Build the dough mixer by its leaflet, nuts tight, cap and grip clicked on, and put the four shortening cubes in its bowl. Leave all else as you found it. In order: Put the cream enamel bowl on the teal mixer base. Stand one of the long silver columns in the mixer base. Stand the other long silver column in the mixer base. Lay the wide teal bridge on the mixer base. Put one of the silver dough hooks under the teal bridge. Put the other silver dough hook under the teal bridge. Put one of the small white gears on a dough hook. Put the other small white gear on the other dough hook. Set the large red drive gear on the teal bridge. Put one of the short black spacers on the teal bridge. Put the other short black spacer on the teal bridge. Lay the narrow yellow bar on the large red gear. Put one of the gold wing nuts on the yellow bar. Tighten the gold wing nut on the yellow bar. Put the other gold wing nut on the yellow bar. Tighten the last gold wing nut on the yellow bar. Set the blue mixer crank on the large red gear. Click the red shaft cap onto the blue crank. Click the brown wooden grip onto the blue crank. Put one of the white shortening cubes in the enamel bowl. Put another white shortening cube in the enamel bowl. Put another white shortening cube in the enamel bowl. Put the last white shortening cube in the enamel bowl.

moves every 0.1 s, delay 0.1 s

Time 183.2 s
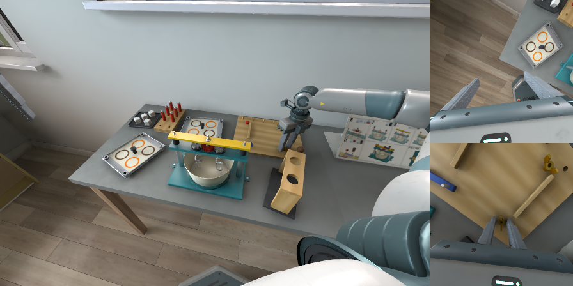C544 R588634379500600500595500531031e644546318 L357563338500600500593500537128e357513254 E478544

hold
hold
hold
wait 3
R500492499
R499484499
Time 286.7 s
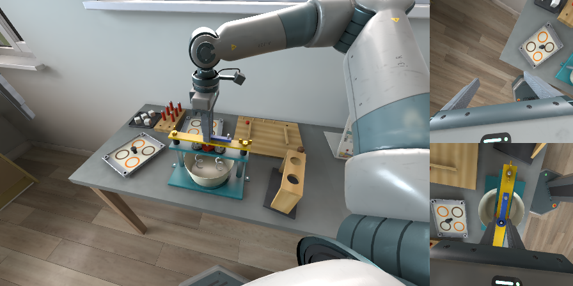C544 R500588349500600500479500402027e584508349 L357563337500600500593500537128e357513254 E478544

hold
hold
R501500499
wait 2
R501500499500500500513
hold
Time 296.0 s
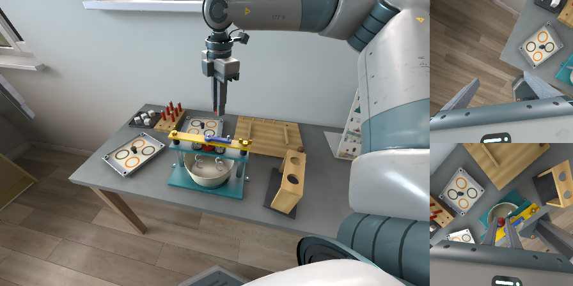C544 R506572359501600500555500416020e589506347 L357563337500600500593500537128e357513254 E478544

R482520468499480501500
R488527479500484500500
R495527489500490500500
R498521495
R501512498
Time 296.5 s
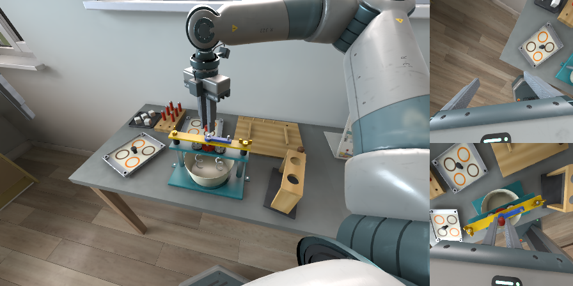C544 R499580349501600500573500432020e584509350 L357563337500600500593500537128e357513254 E478544

R501505499
hold
hold
hold
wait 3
R502499499
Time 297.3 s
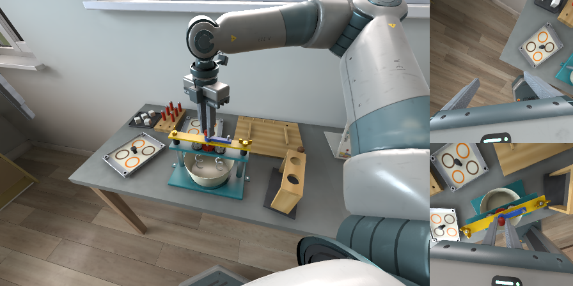C544 R499583349501600500573500432020e584510350 L357563337500600500593500537128e357513254 E478544

R502500500
R503501500
R502503500
R502504499
R501504499
R501504499
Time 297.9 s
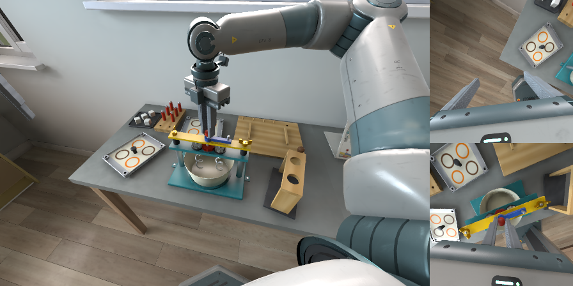C544 R500584349501600500573500432020e584511351 L357563337500600500593500537128e357513254 E478544

R501504499
R501504499
hold
hold
hold
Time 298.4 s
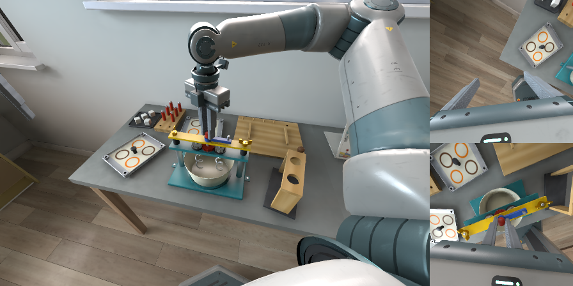C544 R500586349500600500573500432020e584512351 L357563337500600500593500537128e357513254 E478544

hold
R501501499
R501503499
R501505499
R501507499
hold
R501507499499499500500
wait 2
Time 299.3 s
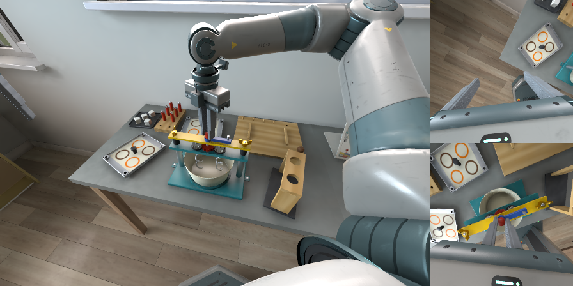C544 R500586350500600500574500432020e584512352 L357563338500600500593500537128e357513254 E478544

hold
R501509499
R501511499
R501514499
R501516499
R501518499e498507503
R501520499
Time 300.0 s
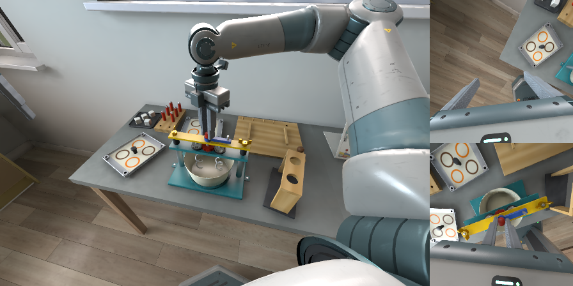C544 R499586350500600501574500433020e584513352 L357563338500600500593500537128e357513255 E478544

hold
hold
R501519499499500500500
hold
hold
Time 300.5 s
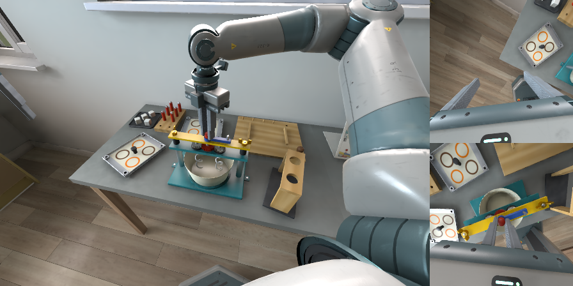C544 R499586350500600501574501432021e584512352 L357563338500600500593500537128e357513255 E478544

hold
R501515499
R501512499
R501507499
R501504499
R501501499
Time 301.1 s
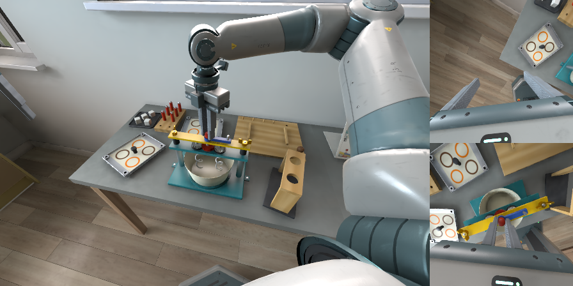C544 R500586350500600500574500432020e584512352 L357563338500600500593500537128e357513255 E478544

R501499499
R501498499
hold
hold
R501498499500500500514
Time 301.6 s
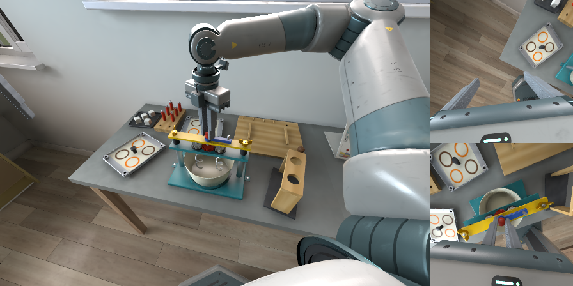C544 R500586349500600500574500432020e585512351 L357563337500600500593500537128e357513254 E478544

hold
R501499499
hold
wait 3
R501494499
R501487499
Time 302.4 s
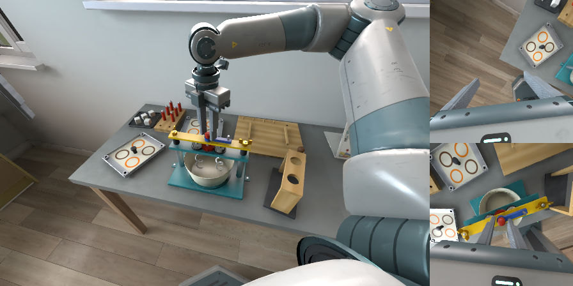C544 R500586349500600500574500432034e585512351 L357563337500600500593500537128e357513254 E478544

R500476499
R500469499
R500471499e498485494
R501477499
R501487499
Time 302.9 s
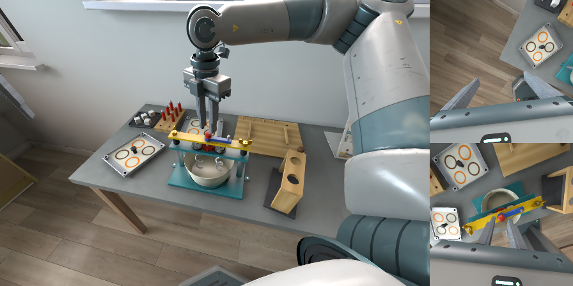C544 R500576349500600500574500432034e585507349 L357563337500600500593500537128e357513254 E478544

hold
hold
hold
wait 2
B500501497
B501504489
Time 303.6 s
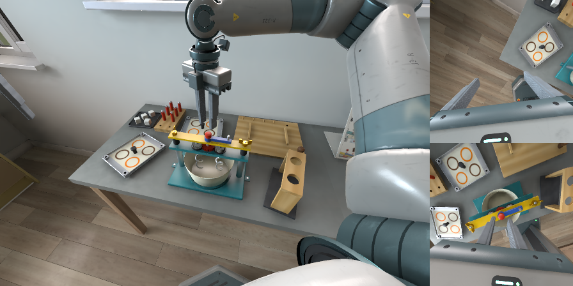C544 R500574349500600500574500432034e585506348 L357563337500600500593500537128e357513254 E478544

B503509477
B504514464
B505518453
B506521444
B508524436
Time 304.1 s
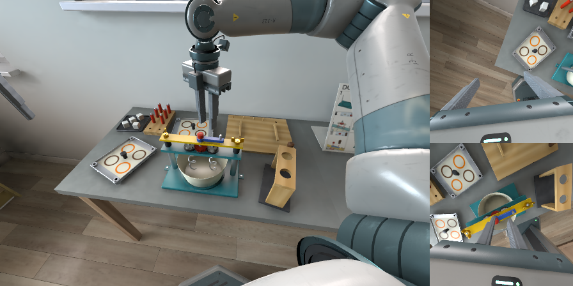C544 R500574349500600500574500432034e586506346 L357563338500600500593500537128e357513257 E478544

B508526429
B509528424
B509529423
B510529423
B509528425
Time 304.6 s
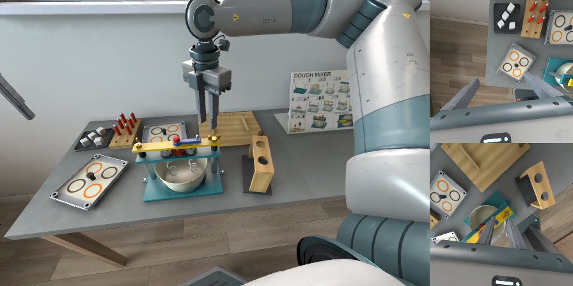C544 R500574349500600500574500432034e587506346 L357563337500600500593500537128e357513258 E478544

B509526429
B508524435
B507521443
B505517452
B504513463
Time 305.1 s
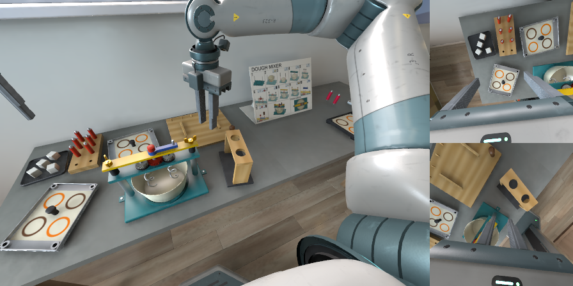C544 R500574349500600500574500432034e586506347 L357563337500600500593500537128e357513256 E478544

B502509476
B501505488
hold
hold
hold
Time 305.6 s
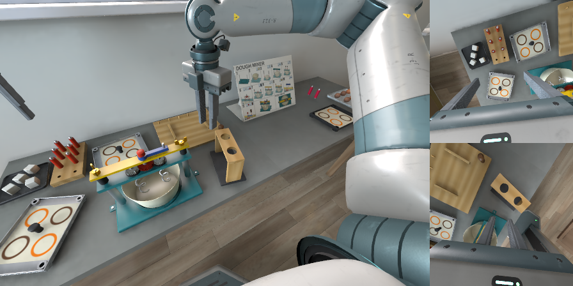C544 R500574349500600500574500432034e585506348 L357563337500600500593500537128e357513254 E478544

R502503505
R504506513
R507514527500499500500
R510520540
R512527551500498500500
